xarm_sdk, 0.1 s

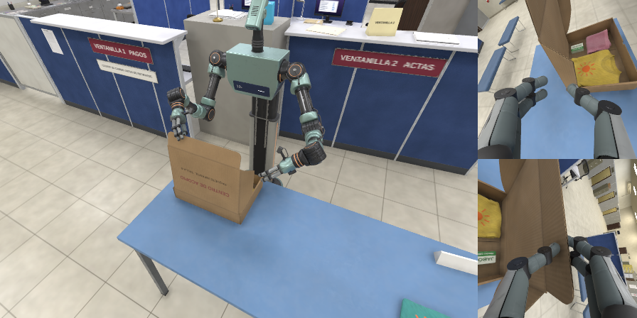R 641 -117 427, 68 55 -48, 60 -4 80, 0, tips 0 -4 143, 12 14 148, -12 8 146. L 627 304 351, 29 -74 -61, -91 0 -42, 30, tips 0 24 146, 12 -23 147, -12 -23 147. Base. Camera 1334 559 1122, -65 -35 -67, -46 89 -2
right.set_servo_cartesian([641.1, -116.6, 427.2, 120.7, -21.0, 117.0])
right.set_gripper_position(0)
right.move_thumb(0.0, -4.3, 143.1)
right.move_index(11.5, 14.3, 147.8)
right.move_middle(-11.5, 7.7, 146.3)
left.set_servo_cartesian([626.5, 303.7, 351.2, -145.1, -42.2, -115.0])
left.set_gripper_position(205)
left.move_thumb(0.0, 24.4, 145.9)
left.move_index(11.5, -22.9, 147.0)
left.move_middle(-11.5, -23.3, 146.8)
base.move(0.0, 0.0, 0.0)

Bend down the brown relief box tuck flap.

right.set_servo_cartesian([640.8, -116.7, 411.1, 119.5, -18.1, 118.1])
right.move_thumb(0.0, 9.5, 136.2)
right.move_index(11.5, -5.9, 139.8)
right.move_middle(-11.5, -5.7, 140.2)
left.set_servo_cartesian([628.2, 303.6, 350.4, -145.2, -42.2, -114.9])
left.set_gripper_position(203)
left.move_thumb(0.0, 24.1, 145.2)
left.move_index(11.5, -23.5, 146.5)
left.move_middle(-11.5, -23.7, 146.3)
base.move(0.1, -0.2, 0.0)
